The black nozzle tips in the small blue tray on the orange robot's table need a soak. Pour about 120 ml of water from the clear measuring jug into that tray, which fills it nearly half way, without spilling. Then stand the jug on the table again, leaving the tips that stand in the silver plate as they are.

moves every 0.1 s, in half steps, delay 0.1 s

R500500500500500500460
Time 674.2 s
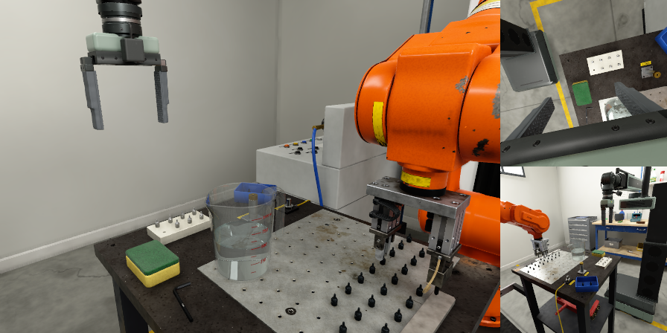C516 R446521393500600500573500568110e425454378

hold
R502500501500498500500
R509500504500494500500
R520500507502488501500
R532500510502480501500
R543500516502474501500
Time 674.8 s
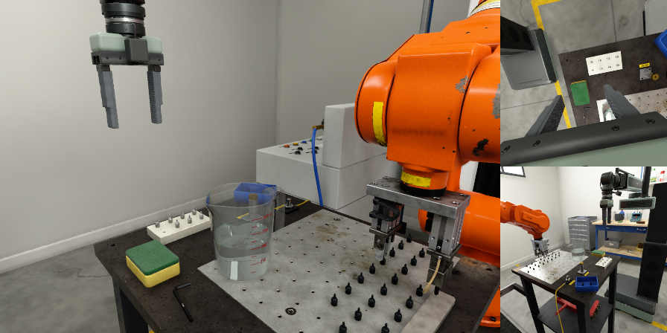C516 R448521394500600501569500572070e429454380

R549500517500470503500
R554500516502466504500
R554500514503466502500
R552500513502466501500
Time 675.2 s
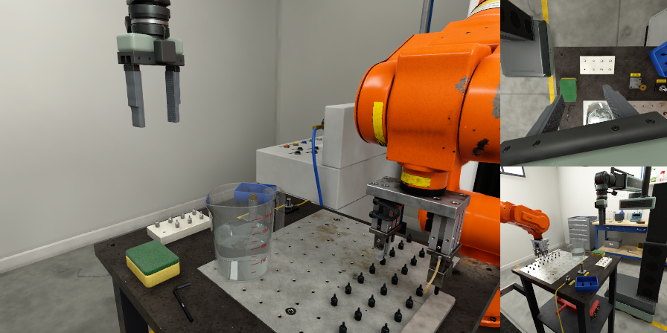C516 R459521398497600501551500586070e441454383

R554500511502466501500
R556500510500464503500
R554500506500466503500
R554500506500466503500
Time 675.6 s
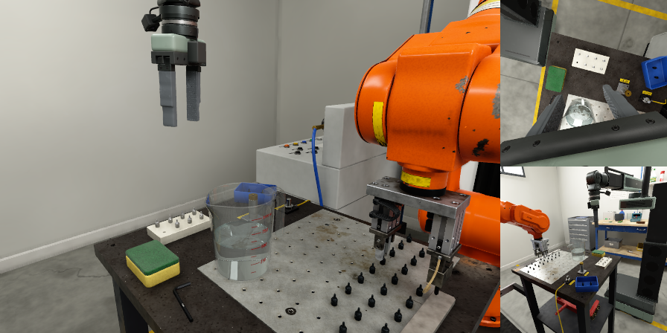C516 R470521400495600501527500596070e454454386

R554500504500466503500
R557500503500466503500
R556500500500466503500
R557498499500466503500
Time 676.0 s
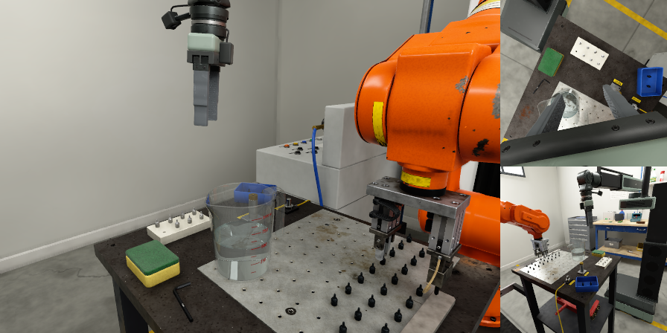C516 R482521401492600500503500600070e467454389

R557500496500466503500
R558500494500466503500
R559500493499466502500
R559500493499468502500
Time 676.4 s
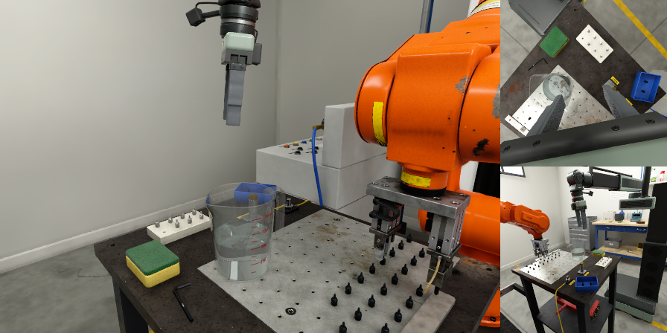C516 R494521400490599498478500598070e480454390

R561500489499466502500
R562498488499466502500
R561498487499468502500
R558500487499468502500
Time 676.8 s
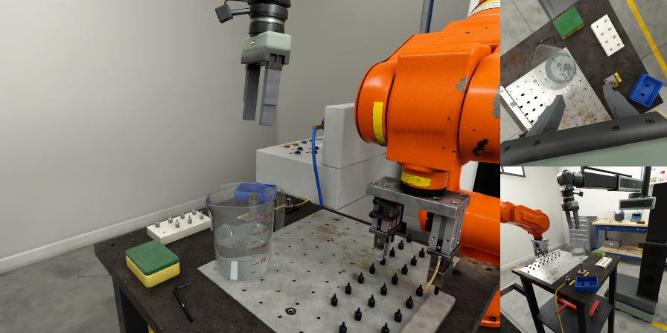C516 R507521398489599494455500589070e493454391

R554500486499472502500
R544500490499478502500
R527498492499486502500
R512498496
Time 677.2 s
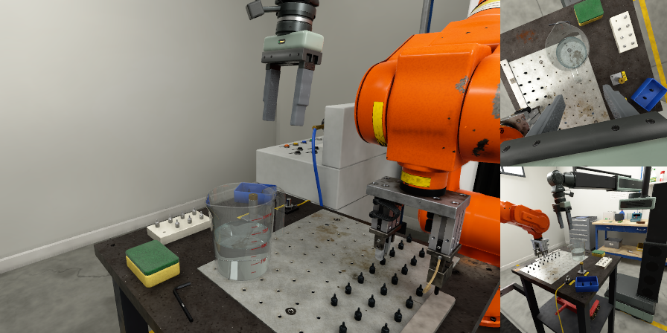C516 R517521395489599492439500579070e502454391

R506500499500498497500
R503500500
R500500500500500500500
hold
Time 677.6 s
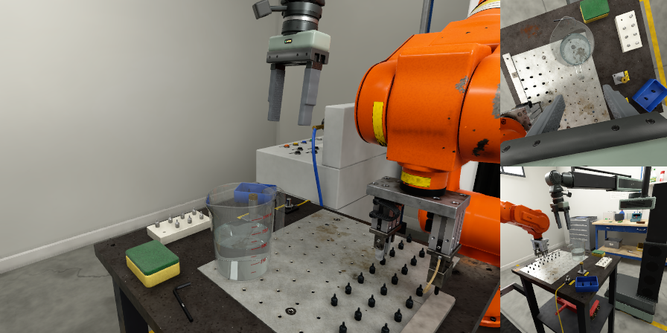C516 R518521395490599491438500578070e502454391

hold
R500502500
R500510500e498510499
R500522500e498522499
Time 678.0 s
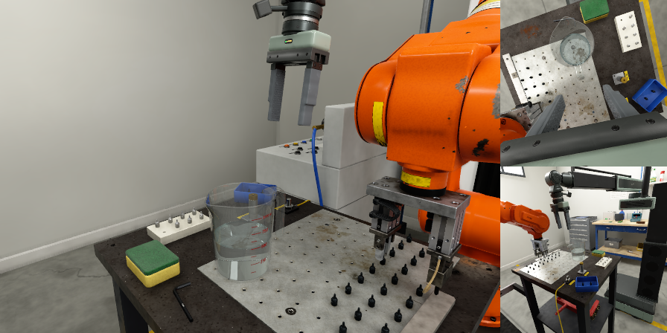C516 R518521395489599491438500578070e502455391

R500534500e498534499
R500546500e497542498
R500556500e495546497
R500560500e495546497
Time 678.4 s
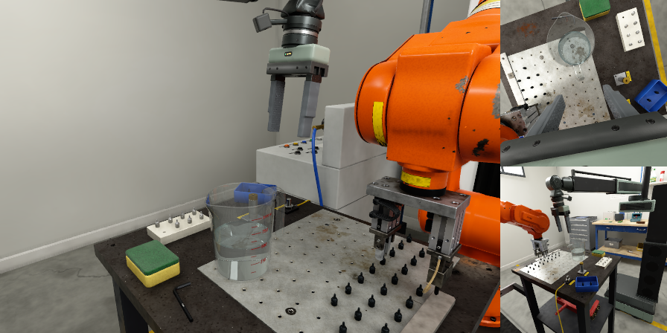C516 R518528395489599491438500578070e502463390

R500558500e497546498
R500560500e498546499
R500558500e498546499
R500560500e498546499
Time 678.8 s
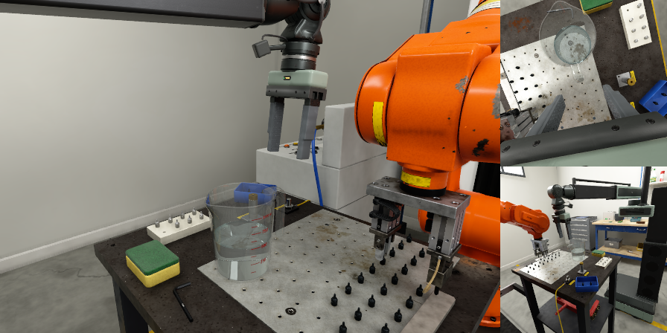C516 R518539395490599492438500578070e502473390

R500558500e498546499
R500558500e498546499
R500560500e498546499
R500558500e498546499
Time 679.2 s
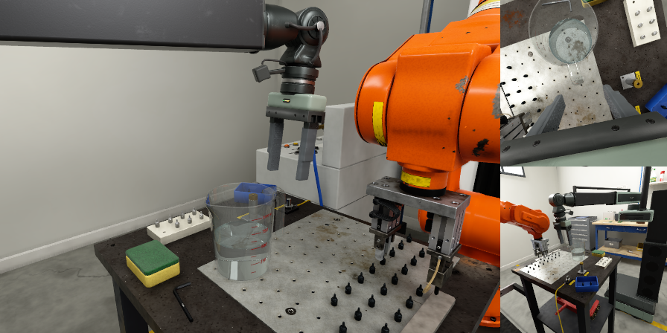C516 R518547395490599492438500578070e502481390

R500558500e498546499
R500560500e498546499
R500558500e498546499
R500558500e498546499
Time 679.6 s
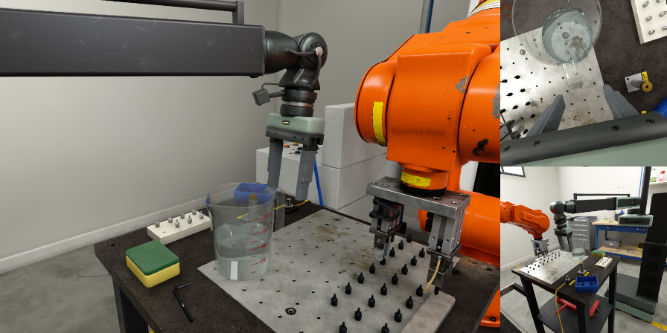C516 R518559395490599492438500578070e502493390

R500554500e500546500
R500546500e502546501
R498534499e502536501
R498518499e500518500
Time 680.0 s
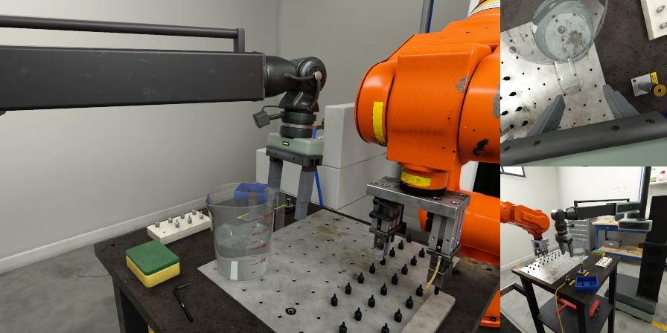C516 R518568395489599491438500578070e502503391

hold
hold
hold
R498498499
R495500494
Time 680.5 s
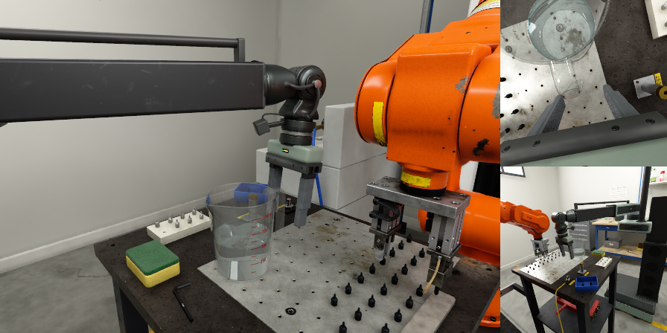C516 R518570395489599491438500578070e502503390

R487500484501500498500
R480500476
R475500470502500497500
R473502469502500497480
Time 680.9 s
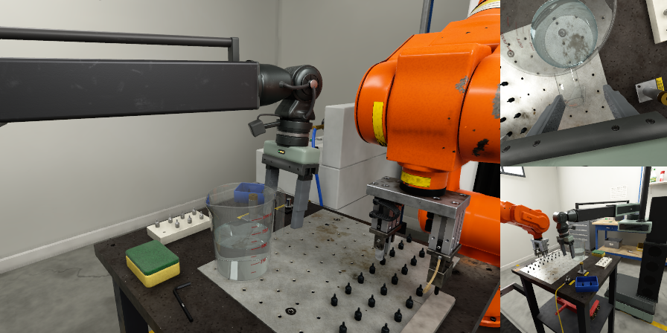C516 R515570391490599492438500578070e497503386

R475500470
R480500476501500498500
R488500486
R493500493
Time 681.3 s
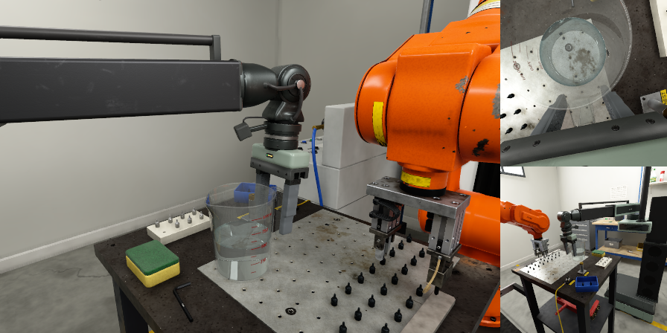C516 R510570386492599493438500578050e492503380

hold
R498500499500500500460
R500500500500500500460
R500500500500500500478
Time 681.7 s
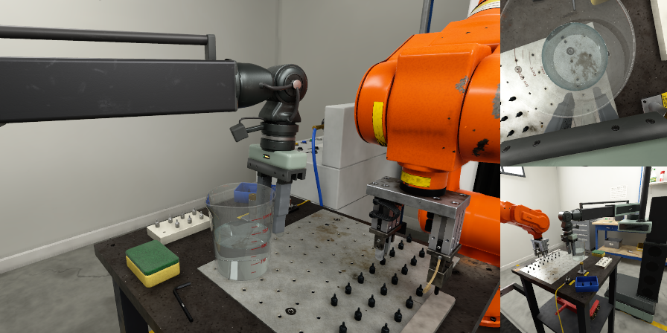C516 R509570385492599493438500578022e492503380

hold
hold
R500500500
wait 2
R500496500
R500486500e502486501
R498470499e502470501
R497452498e505460503
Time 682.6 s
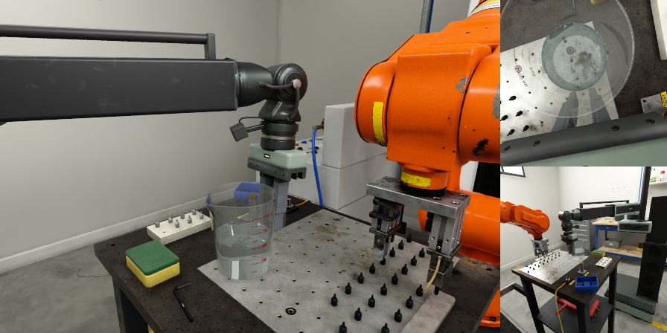C516 R510568385493600494438500578022e491500379

R498440499e510454507
R500434500498500503500e511452508
R500434500e510454507
R500436500499500502500e505454503
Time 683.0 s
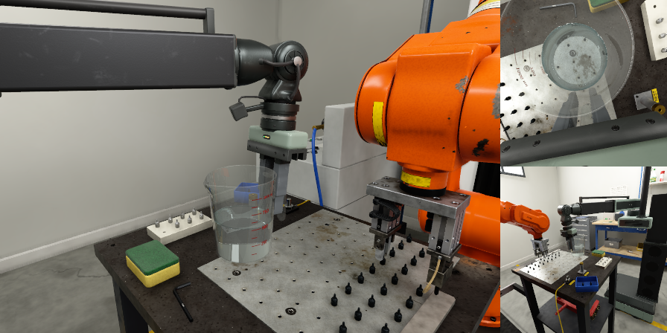C516 R510559385492599494438500578022e492493380

R498436499e503454502
R498436499e500454503
R498438499e500454503
R498446499e500454500
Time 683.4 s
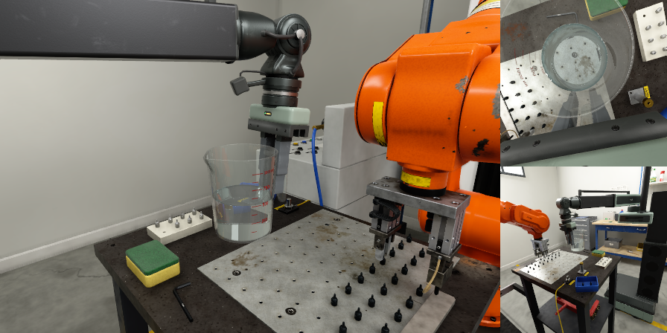C516 R510550385491599493438500578022e492483380

R498460499e498464499
Re498484499
hold
R500500500498500503500
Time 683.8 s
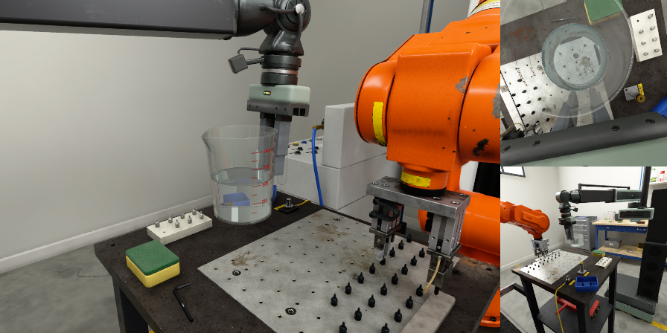C516 R510542385492600494438500578022e492475380

hold
hold
R499498502
R497498505499498502500
R497498515499496502500
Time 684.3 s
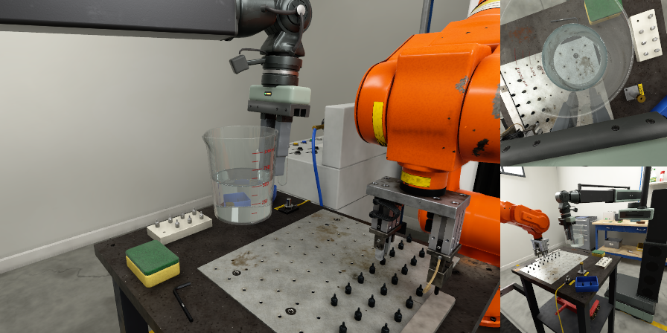C516 R510542385492599494438500578022e492475380

R496498527498494503500
R494498543498492503500
R491498557499490502500
R488498572499486502500
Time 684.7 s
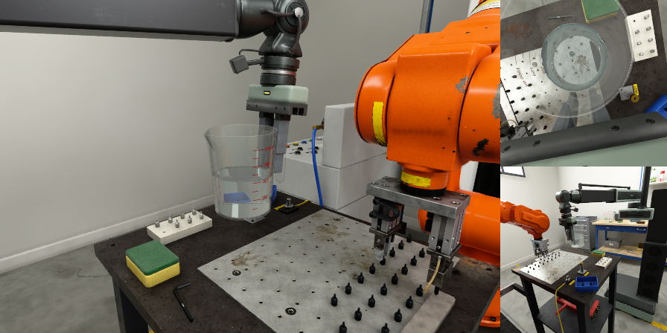C516 R509542392492599493434500575022e491475388

R486498586499484502500
R489498592500484500500
R490498594504486498500
R497500594509486494500
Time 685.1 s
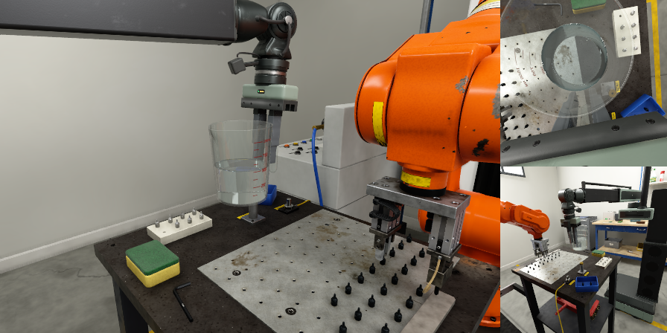C516 R507542408493599493427500568022e489475401

R506500595511488491500
R513500592513490489500
R514496591515490489500
R514494588518492488500
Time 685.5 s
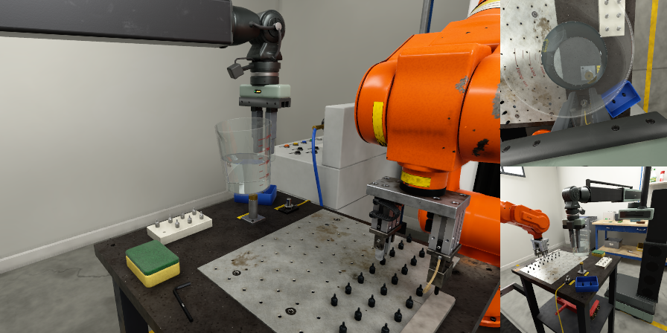C516 R508543428501600501421500561022e486475414

R514492588518492488500
R514492588518492488500
R514490588518492488500
R509486587519494487500
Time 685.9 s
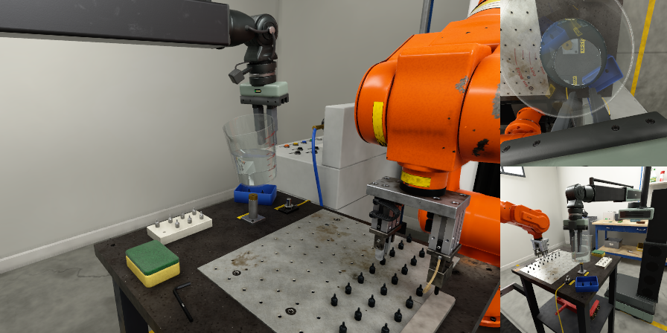C516 R511541449511598517417500556022e483475424

R508484586519494487500
R506482585518492488500
R505480587520492489500
R500478583520492489500
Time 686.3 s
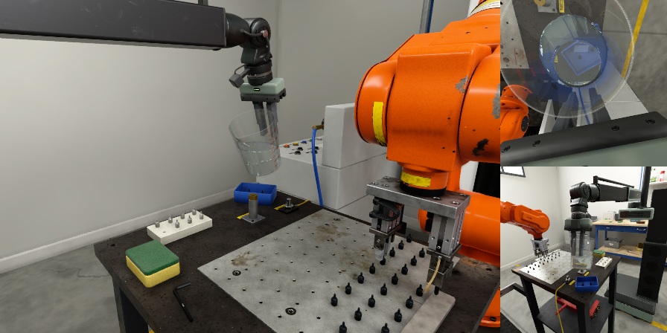C516 R513538468519593532414500551022e480475432

R497478577517494490500
R495480565515494493500
R494482550512496494500
R496488527
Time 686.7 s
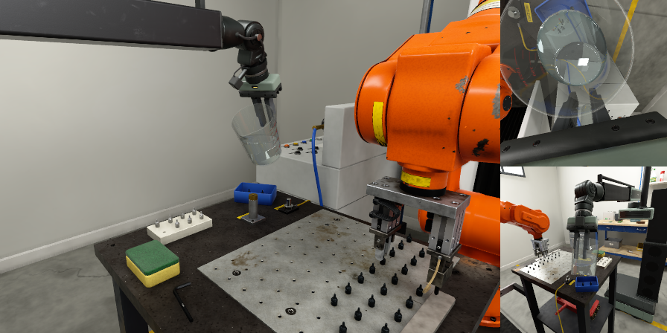C516 R513533484523587544412499547022e477475438

Re493506503
Re500506497
R500500497500498500500e499508494
R500500497e498508496
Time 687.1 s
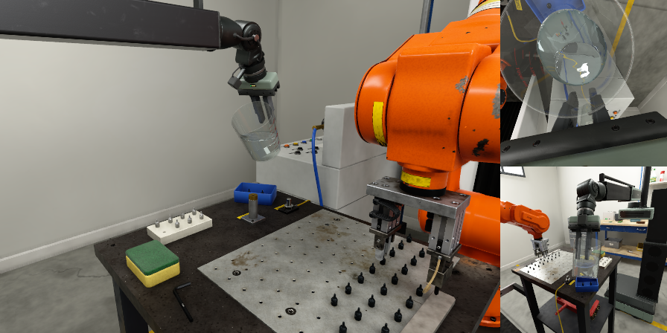C516 R512532486524586546412500547022e477475439

Re498506499
hold
hold
R498500496
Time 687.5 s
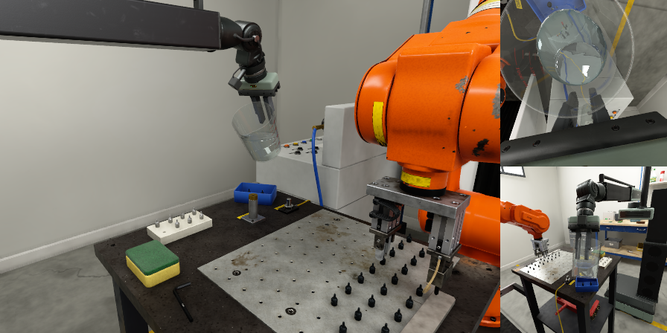C516 R512532486524585546411500546022e477475439

hold
hold
hold
hold
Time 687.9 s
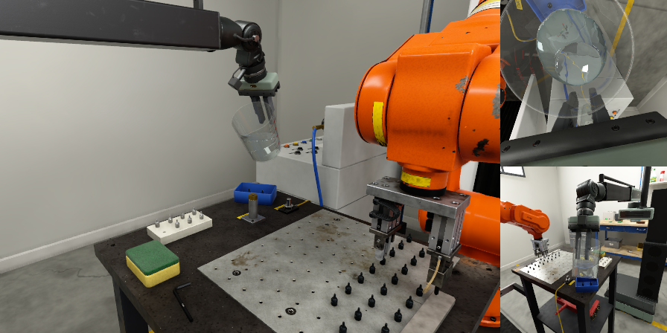C516 R512532486524585546411500546022e477475438

hold
hold
hold
hold
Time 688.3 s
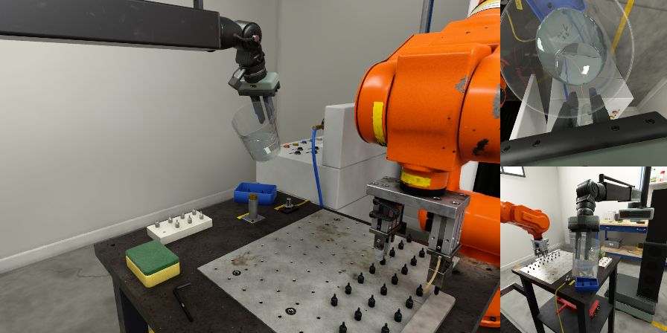C516 R512532486524585546411500546022e477475438

hold
hold
R497508498e495514497
R497524498e496526499
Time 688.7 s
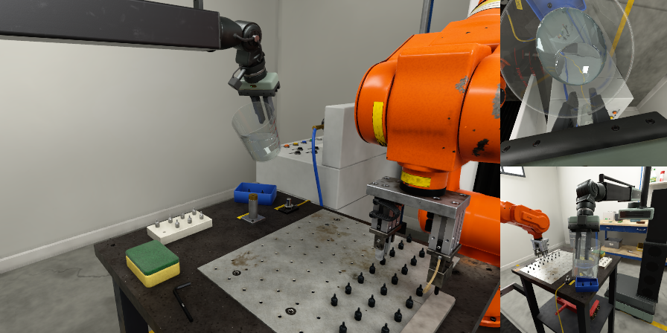C516 R512532486524585546411500546022e477475438

R498542499e500538503
R501552498e501546506
R500556497e501548506
R500552497e500546503
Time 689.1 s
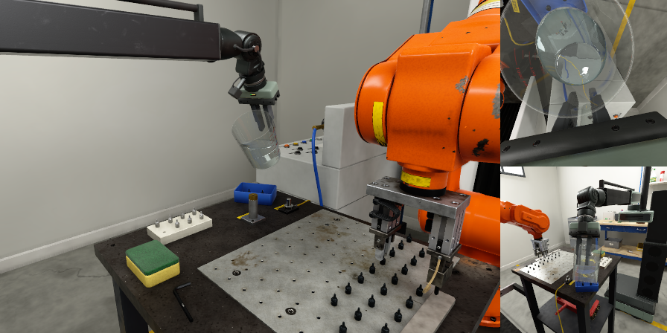C516 R512541486524586546411500546022e477485439

R498540499e495546497
R498522499e495530494
Re498512499
hold
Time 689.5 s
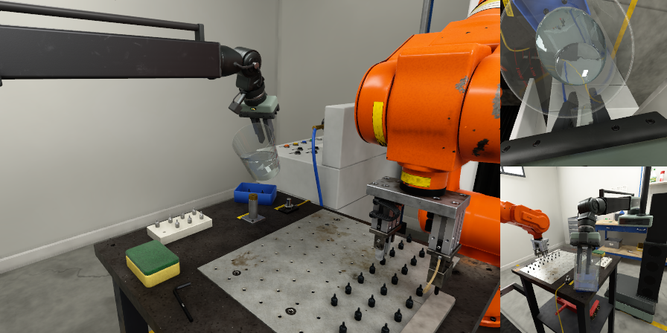C516 R512548486524585547411500546022e477491438

hold
hold
hold
hold
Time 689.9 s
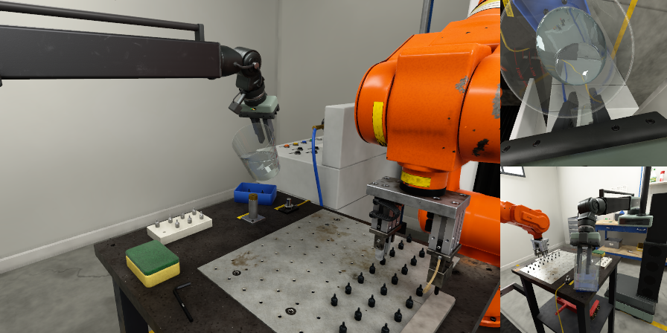C516 R512548486524585546411500546022e477490438

hold
hold
hold
hold
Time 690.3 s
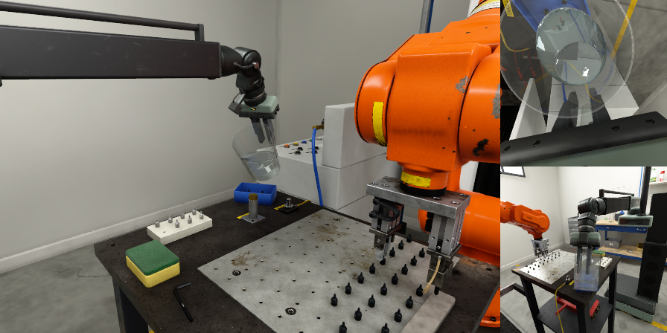C516 R512548486524585546411500546022e477490438

hold
R497496508501500498500
R497490518505500496500
R502486521509500494500
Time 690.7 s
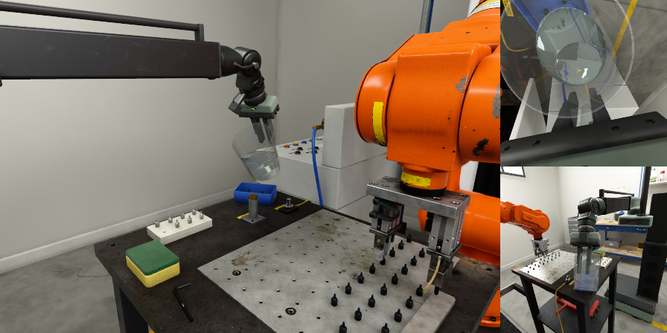C516 R512547486524585547411500546022e476490439

R513482519512500494500
R520478517513500495500
R523474516515498493500
R524470517516500492500
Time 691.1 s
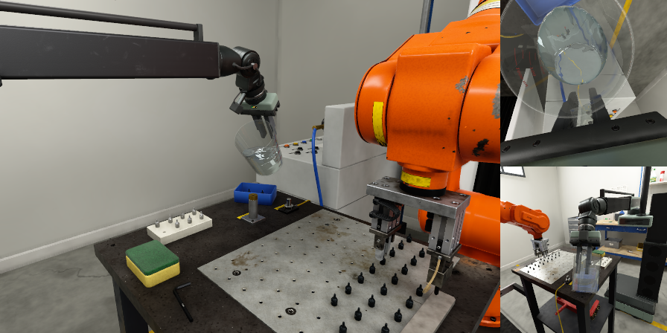C516 R515543491528578555411500546022e477490438

R524468517517500490500
R522470513516500492500
R517476507512500494500
R508482503508500496500
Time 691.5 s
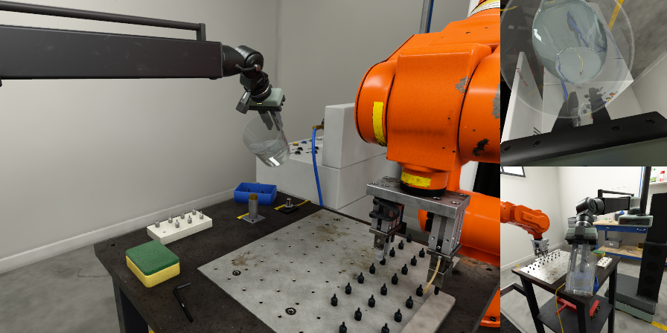C516 R520538495533570563411500546022e478490436

R502488501505500496500
R498492499
hold
R497496498502500501500
